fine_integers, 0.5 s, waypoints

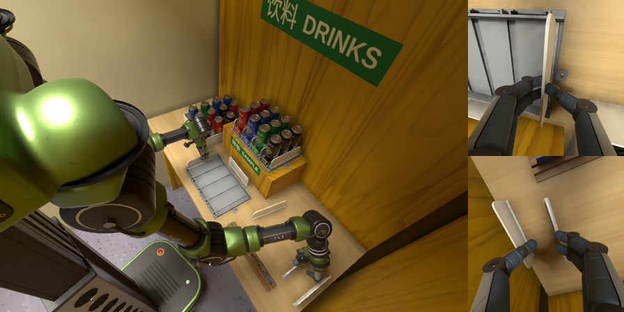R 429 -571 113, 0 0 -100, 50 87 0, 27, tips 0 -23 145, 12 22 147, -12 22 147. L 567 121 60, -3 -21 -98, 29 93 -21, 0, tips 0 5 143, 12 -9 146, -12 -8 146. Base. Camera 45 -471 1010, 52 38 -77, 65 -76 6
42861,-57082,11339,8128,30333,-7,2749,0,-2297,14527,1152,2161,14687,-1151,2162,14687,56737,12113,5979,4634,30874,-3414,0,0,519,14277,1151,-855,14562,-1152,-832,14605,0,0,0

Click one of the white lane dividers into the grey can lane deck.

42842,-57098,11355,8128,30338,-11,2753,0,-2324,14534,1152,2197,14697,-1152,2197,14697,56712,12024,4600,4651,30849,-1986,0,0,-2933,11537,1152,2442,12506,-1151,2272,12703,22,1,-1
